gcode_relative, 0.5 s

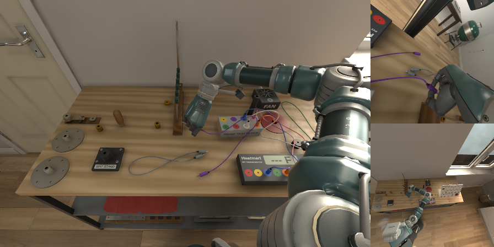R 455 -282 92, 25 10 -96, -64 77 -8, 2, tips 18 34 106, 19 56 107, 6 45 63, -10 43 56, -22 42 51. Base. Camera 120 -45 597, 56 -33 -76, -51 -86 0

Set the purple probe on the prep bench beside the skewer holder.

G91 G1 X-0.5 Y16.4 Z-58.8 A2.5 B2.7 C3.7 S0.0
